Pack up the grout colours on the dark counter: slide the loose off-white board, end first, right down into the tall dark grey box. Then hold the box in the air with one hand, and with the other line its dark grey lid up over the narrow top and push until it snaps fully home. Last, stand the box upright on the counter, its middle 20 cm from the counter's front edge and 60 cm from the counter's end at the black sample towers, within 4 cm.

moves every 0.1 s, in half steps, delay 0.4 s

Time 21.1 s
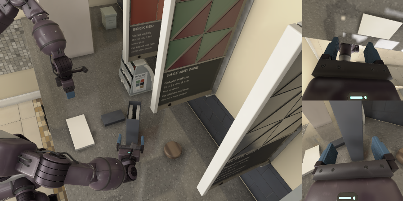C549 R499758413505500600600500495094e438700340 L417747467500600500543500410070e369653521

R503500558
R502500560
R503500556
R502500550
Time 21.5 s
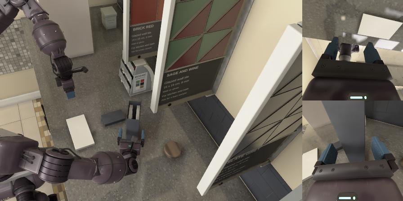C549 R499758422504499600600500496094e439701344 L417747466500600500543500410070e369653521

R502500536
R500500524
R500500510
hold
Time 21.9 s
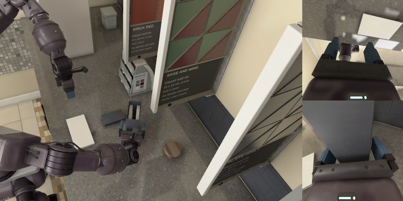C549 R500758433504500600600500496094e441703351 L417747467500600500543500410070e369653521

hold
R499500502500500500460
R499500502500500500460
R500500503500500500460
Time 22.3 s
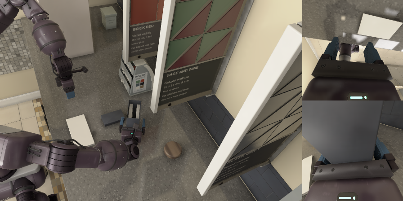C549 R500758438504500600600500496094e442704354 L417747467500600500543500410070e369653521

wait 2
R500500500500500500460
R500500500500500500460
R500500500500500500490
R500500500500500500490
R500500500500500500490
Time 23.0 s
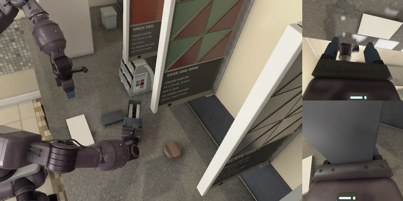C549 R500758438504500600600500496060e442704354 L417747466500600500543500410070e369653521

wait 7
R500502500
hold
hold
R500496500
R500490497e498486499 L501502498
R498480486500504500500e496476485 L505506489
R496472471500510500500 L511512474
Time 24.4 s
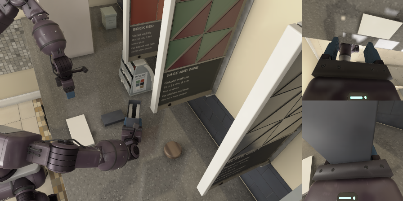C549 R500758438504500600600500496058e442704354 L417747467500600500543500410070e369653521

R496474443500520500500 L521526449
R495480421501526498500 L532538430
R494482403501532498500 L541546417
R491484398500534500500 L543548411e552544419
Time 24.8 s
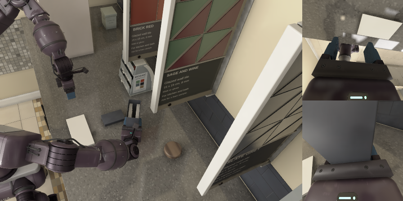C549 R500756436506500600600500494058e442701354 L418748465500600500543500410070e370654521

R490484400500534500500 L542548405
R489486407500530500500e458478427 L542550405
R494490428503522500500 L543552411
R496492453501516498500 L539556420
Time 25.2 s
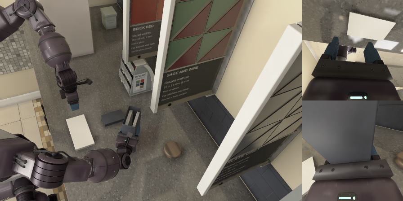C549 R499752420525500597597500475058e437695338 L424756451499600500543500410070e378660511

R498496479500508500500 L530562440
L520564461
R500498500 L510556482
L503540495
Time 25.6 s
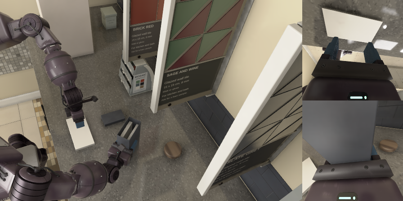C549 R497750403543500590590500457058e428691323 L433766433499600500543500410070e387671493

L500520500
R498498499
hold
hold
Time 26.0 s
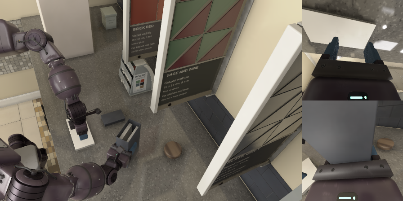C549 R497750402545501589589500455058e426690320 L436778425499600500543500410070e391683484

hold
L498512499
L497526498
L495538497e503518485
L495540497e503520485
R500498500 L495536497
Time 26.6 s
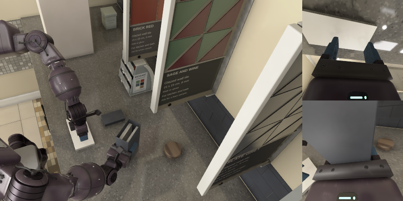C549 R497749402545500589589500455058e426690320 L436779426500600500543500410070e392685483

L496528499
L492516497500498500500
L482514495500494500500
L460516484502488501500e501502498
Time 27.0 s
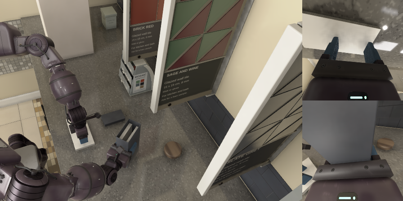C549 R497750402545500589589500455058e426690320 L435786425500600500543500410070e392688481

L443516477503482500500e500500500
L429516469502480501500e500506503
L424516466500478500500e502514504
L424516466500478500500e502518504
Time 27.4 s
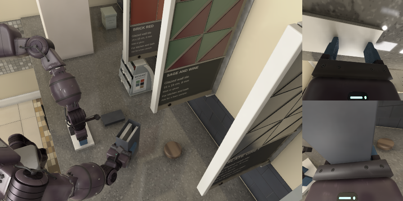C549 R497749402545500589589500455058e426691320 L434788424500600499544499410070e392690481

L427518468500478500500e503520500
L439518472500482500500e503522500
L452518478500486500500e502520497
L470518487
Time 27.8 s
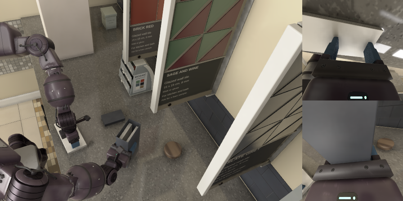C549 R497750402545500589589500455058e426691320 L422788419500600499556500417070e392689482

hold
hold
hold
hold
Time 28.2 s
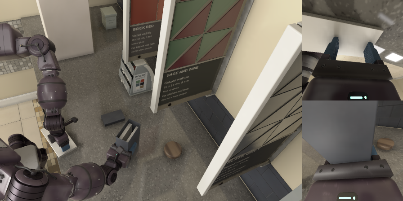C549 R497750402545501589589500455058e426691320 L411788414500600499566500424070e393691483

L496510502
L496502502501500498472
L492488501498502496500
L486472502495506494500
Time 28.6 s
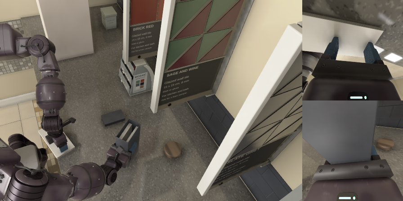C549 R497750402545500589589500455058e426691320 L410788413499600499566500425070e392692483

L478464504488512489500
L469468503482520487500
L462472505477524484500
L459472506475524483500
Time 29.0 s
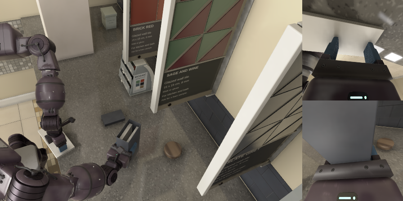C549 R497750402545500589589500455058e426691320 L409786414500600498566498425070e392691483

L457476509474520482500
L459484513471516482500
L462494522468510483500
L465500529468506483500
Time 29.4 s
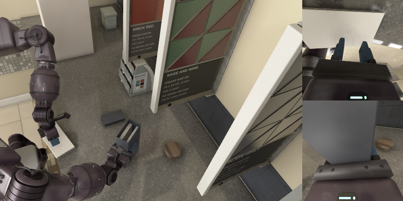C549 R497749402545500589589500455058e426690320 L403780414509598485554482418042e391684490

L464504534467502481500
L464506534465500480500
L465506536464498482500
L465506536464498482500
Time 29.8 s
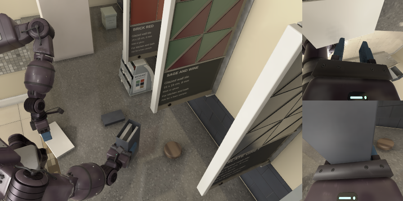C549 R497749401545500589589500455058e426690320 L395777418519591464542460419042e388683503

L465504536465498480500e408634614
L463506535467500481500e387642606
L469504534468500483500e370644592
L472504529471500485500e357640571
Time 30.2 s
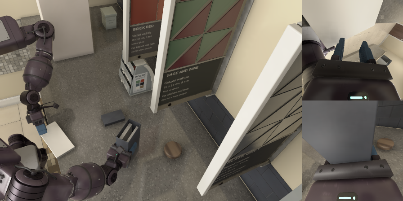C549 R497750402545500589589500455058e426690320 L388777425530577444536437432042e381702527

L473506528473498486500e351634552
L474508526474498484500e347622534
L477510526473496483500e347608520
L485514519471494482500e350604498
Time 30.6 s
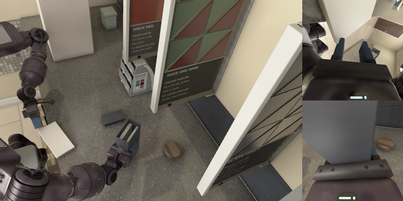C549 R497749402545500589589500455058e426690320 L382778432538558428528419449042e361728548

L490520510471490482500e355602477
L498528503472486480500e361604454
L503532500472482480500e372596439
L504536498472482480500e385584431
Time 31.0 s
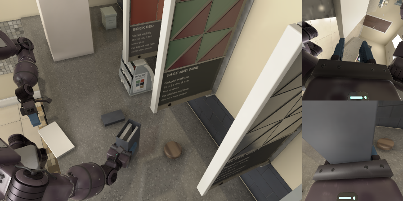C549 R497749402545500589589500455058e426691320 L377779437545540420520408465042e331752556

L504532498472482480500e402570431
L503528500477484484500
L502520501484490489500
L502510501493494493500
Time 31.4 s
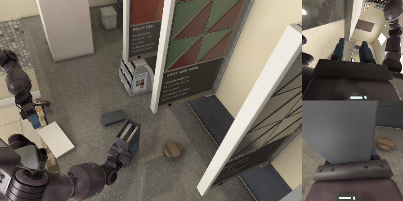C549 R497749402545500589589500455058e426690320 L377784438557518420510402485042e305771549

hold
hold
hold
hold
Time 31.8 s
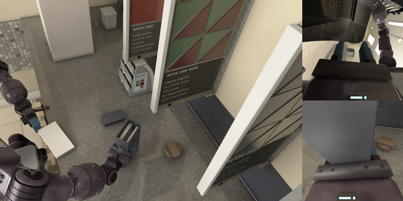C549 R497749402545500589589500455058e426691320 L377789438565501424500400499042e290782538

L507498493
L516498484
L526498474
L529498469
L529496469e527522468
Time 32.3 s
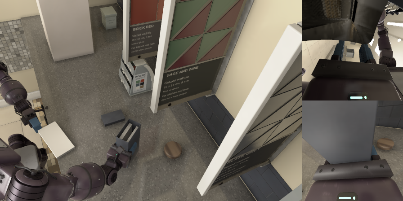C549 R497750402545500589589500455058e426691320 L377789438566500425500400499042e288783537

L527498472e522520469
L519500479e516514474
L513500485e510510482
Le504506491
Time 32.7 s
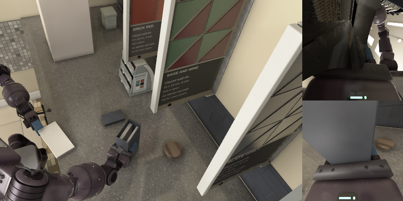C549 R497750402545500589589500455058e426691320 L382789433566500425500400500042e293786533

hold
L500500500
L500500500500500500460
L500500500500500500460
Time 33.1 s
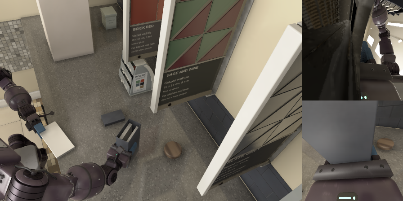C549 R497749402545500589589500455058e426690320 L386788429566500425500400500042e296789528

L500500500500500500460
hold
L498500499500500500469
hold
hold
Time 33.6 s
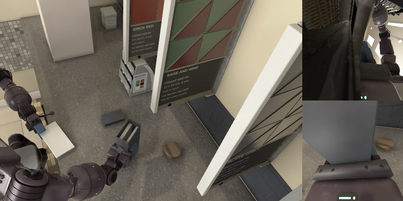C549 R497750402545500589589500455058e426691320 L386789429566500425500400499038e297789527

L500500500500502500500
hold
hold
hold
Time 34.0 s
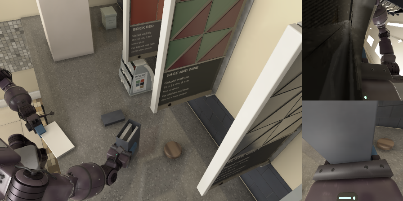C549 R497750402545500589589500455058e426691320 L386789429566500425500400500015e296789527

hold
hold
L499492502502500501500
L499482502e490504493
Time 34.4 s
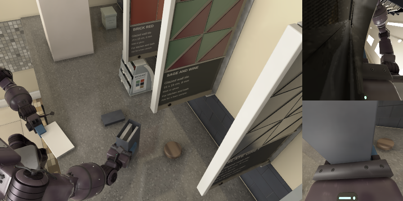C549 R497750402545500589589500455058e426691320 L386789429565500424500400500015e297789528

R499498502501500496500 L501464506505500503500e490504490
R495500504497502490500 L504448512508502506500e495502494
R490502508491502484500 L508430527511506508500e512492514
R486506510488502479500 L511420540515510510500e535478537
R482506515485500472500 L515412552518512513500e561456562
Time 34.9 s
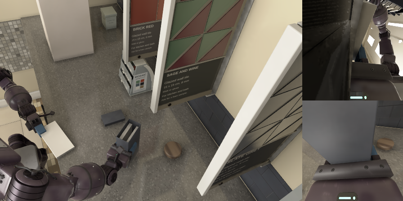C549 R497750402545500589589500455058e426691320 L386787429565501424501400499015e296789527

R481508516483502469500 L516410558522512513500e579434582
R479506517482502466500 L516410560522512513500
R479506517482502466500 L517410559521512515500
R479506517482500466500 L523412548519506515500
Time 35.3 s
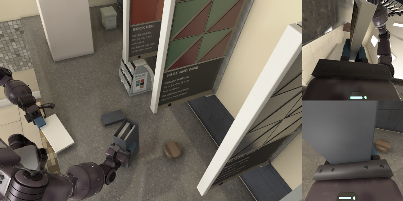C549 R495750403546500589588489454058e426691320 L387775434562512422507401491015e299788529

R479508517481500465500 L528416530517500514500
R479506517481502465500 L538426502515488513500
R479506517482502466500 L547430479513480509500
R479508517482502466500e504502505 L556436459511470508500
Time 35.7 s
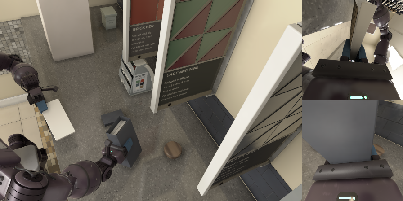C549 R492752406547501588582464456058e426692319 L391758445553530420516405475015e315772546

R479508517482502466500 L560438449509466509500
R481504516483502469500 L560438442507464507500e634454423
R484504513485502472500 L557440443507464507500e627436423
R489502509489500480500 L551446448508466506500
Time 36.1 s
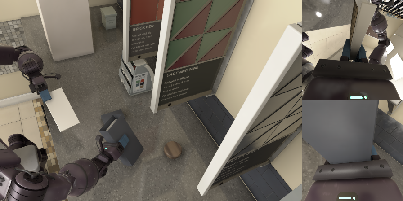C549 R487753410549501587570440462058e426693319 L397743447553544428527410465015e334761548

R491502506494500488500 L543454457507472505500
R495500504497500493500 L530466467505480503500
L519476479503486502500
L510490490
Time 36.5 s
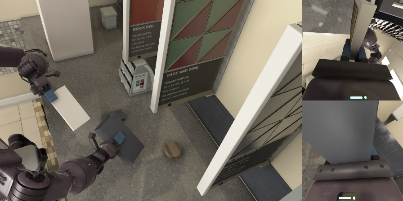C549 R484755413550501586555422469058e427694320 L409731437565553445541415467015e361753533

L504496498
hold
hold
hold
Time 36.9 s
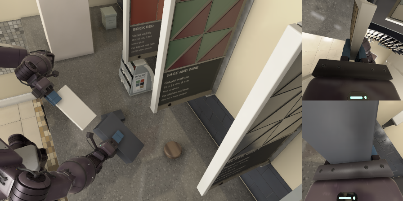C549 R483755414550500586550418471058e427695321 L416723430571557458549418471015e374744521

L512490501
L523482502
R500498500 L541470504
L550466506497500500500
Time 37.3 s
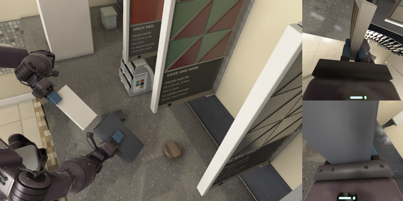C549 R483755414550500586550418471058e427695321 L417723429571557459550418471015e374744520

L554464503
L546472501
L537488496e509492487
L527504492
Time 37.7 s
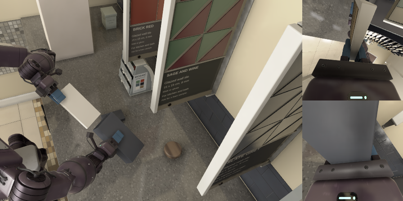C549 R483755414550500586550418471058e427695321 L423719430571557459550418471015e376741520

L524514487
L525516486
L528518485
L530522482
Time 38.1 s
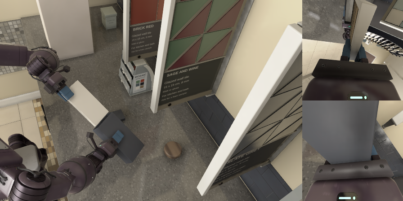C549 R483755413550500586550418471058e427694320 L431715430571557458550418472015e379736518

L538528478
L546536473
L551540470
L552544468
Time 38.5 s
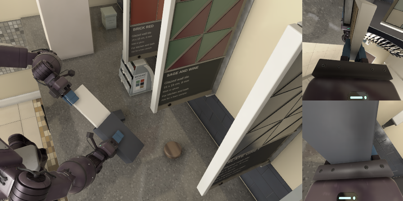C549 R483755413550500586550418471058e427695321 L437719427571557458550418473015e379738516

L555544467e508514461
L556546469e506512460
L552544471e508508461
L546536473501500498500e507504466
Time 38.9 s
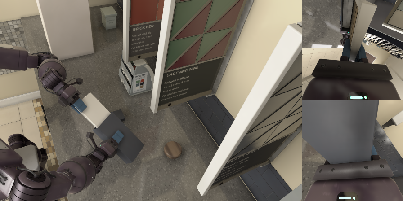C549 R483755413550500586550418471058e427694320 L446726421571557458550418473015e381739511

L531528480
L521516488500500500515
L510506497
L501500498
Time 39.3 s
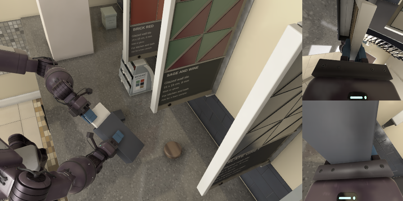C549 R483755413550500586550418471058e427694321 L457735415571557458550418473015e382741503

hold
hold
hold
L500500500
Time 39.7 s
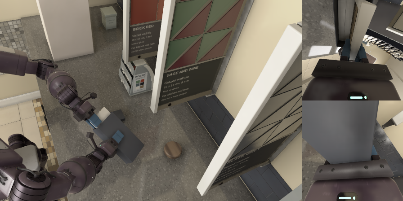C549 R483755413550500586550418471058e427694320 L461738412570558458551418472023e383741499

hold
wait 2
L488492506503502502540
L475484514507506505540
L467478530512510511540
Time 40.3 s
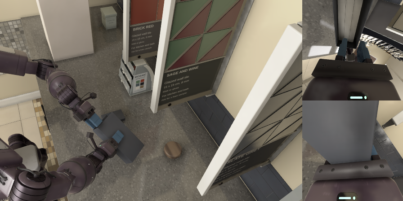C549 R483755413550501586550418471058e427695321 L461739412571557458550418472030e383741499

L469482541517514517540
L485498553522516520540
R500498500502500501500 L505518559524518522530
R500496500504500508500 L518532564526520523500
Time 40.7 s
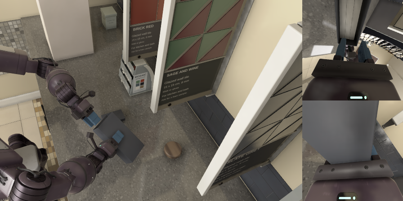C549 R483755413550500586550418471058e427695321 L458737414568560458551420469042e383740501

R500492500509500516500 L524536563524520524500e505474513
R498490499514498525500 L526538564524520524500e505476506
R498490499517498531500 L526540564524520524500e506476502
R500490500519498533500 L527538566526520523500
